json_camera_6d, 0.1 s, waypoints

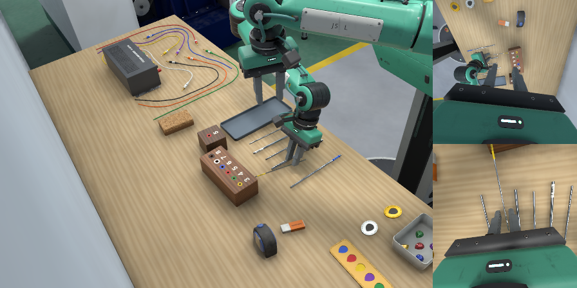R 223 44 1157, -14 81 57, -55 -54 63, 18. L 114 -104 849, 12 71 70, -97 22 -6, 34. Camera 907, -11 -71 -70
{"right": {"position": [0.223, 0.044, 1.157], "rotation": [-0.824, 0.227, -0.520, -0.550, -0.543, 0.635], "gripper": 0.018}, "left": {"position": [0.114, -0.104, 0.849], "rotation": [0.195, 0.673, -0.713, -0.974, 0.220, -0.059], "gripper": 0.034}}

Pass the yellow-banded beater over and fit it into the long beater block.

{"right": {"position": [0.221, 0.058, 1.167], "rotation": [-0.824, 0.227, -0.519, -0.549, -0.543, 0.635], "gripper": 0.018}, "left": {"position": [0.113, -0.104, 0.850], "rotation": [0.185, 0.676, -0.713, -0.976, 0.214, -0.051], "gripper": 0.034}}
